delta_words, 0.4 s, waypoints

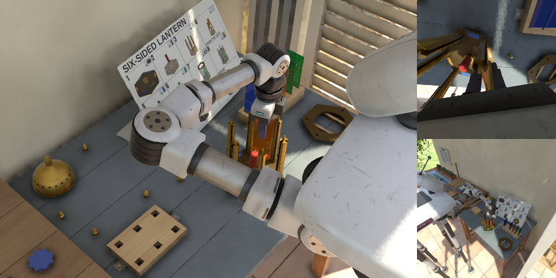R 151 989 984, 0 100 0, 40 0 92, 21. Base. Camera 1123, 1 72 69, 100 -1 0

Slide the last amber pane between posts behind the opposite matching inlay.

R right 1 up 58 away 5 cw 1
